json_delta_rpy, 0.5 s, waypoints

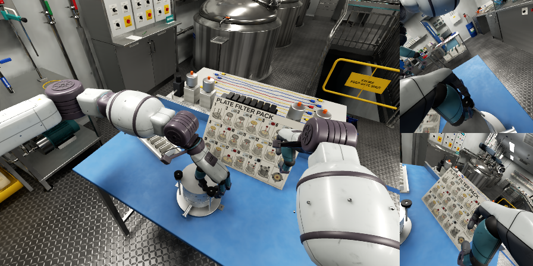R 758 -511 251, 0 -1 -100, 94 35 0, 20, tips 24 30 133, 25 86 135, 9 54 92. L 597 -337 158, 0 -1 -100, -8 100 -1, 19, tips 23 -38 152, 30 -83 156, 6 -73 152. Base. Camera 243 -471 773, 65 34 -68, 48 -88 2

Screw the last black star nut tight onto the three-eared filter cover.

{"right": {"position": {"x": -1.4, "y": 0.8, "z": 1.3}, "rotation": {"roll": 0.1, "pitch": 0.2, "yaw": 0.1}, "thumb": {"thumb_x": -0.1, "thumb_y": 0.1, "thumb_z": 0.0}, "index": {"index_x": -0.7, "index_y": 0.1, "index_z": 0.8}, "middle": {"middle_x": 0.0, "middle_y": -0.3, "middle_z": -0.3}}, "left": {"position": {"x": 0.0, "y": 0.0, "z": 2.0}, "rotation": {"roll": 0.4, "pitch": -0.1, "yaw": -2.7}, "grip": 0.04, "thumb": {"thumb_x": -1.5, "thumb_y": -20.9, "thumb_z": -6.9}, "index": {"index_x": -0.8, "index_y": 25.1, "index_z": -8.1}, "middle": {"middle_x": 0.1, "middle_y": 2.3, "middle_z": -1.5}}, "base": {"forward": -0.3, "left": 0.0, "turn_left": 0.0}}
